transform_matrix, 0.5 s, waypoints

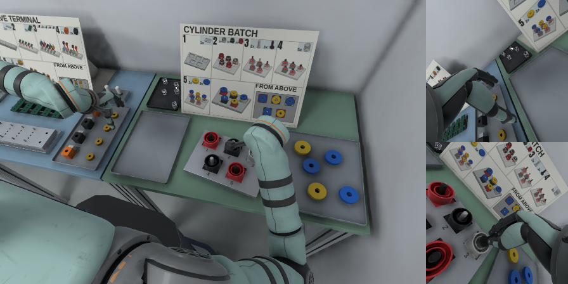R 444 -262 90, 0 0 -100, 99 10 0, 3, tips 12 32 104, 21 47 105, 5 48 105. L 403 180 131, 0 -1 -100, -96 -27 0, 76, tips 13 6 104, 17 -83 105, 3 -83 105. Base. Camera 74 -296 661, 50 24 -83, 32 -94 -8
right matrix: -0.104 0.995 -0.003 0.444 0.995 0.104 -0.001 -0.262 -0.001 -0.003 -1.000 0.090; gripper: 0.003; thumb: 0.012 0.032 0.104; index: 0.021 0.047 0.105; middle: 0.005 0.048 0.105
left matrix: 0.272 -0.962 0.002 0.403 -0.962 -0.272 -0.006 0.180 0.006 -0.001 -1.000 0.131; gripper: 0.076; thumb: 0.013 0.006 0.104; index: 0.017 -0.083 0.105; middle: 0.003 -0.083 0.105
base: 0.000 0.000 0.000

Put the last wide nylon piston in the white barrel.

right matrix: -0.094 0.996 -0.001 0.444 0.996 0.094 0.002 -0.262 0.002 -0.001 -1.000 0.078; gripper: 0.000; thumb: 0.014 0.042 0.101; index: 0.019 0.041 0.104; middle: 0.005 0.043 0.103
left matrix: 0.268 -0.963 0.003 0.403 -0.963 -0.268 -0.004 0.180 0.004 -0.002 -1.000 0.131; thumb: 0.013 0.005 0.104; index: 0.018 -0.083 0.105
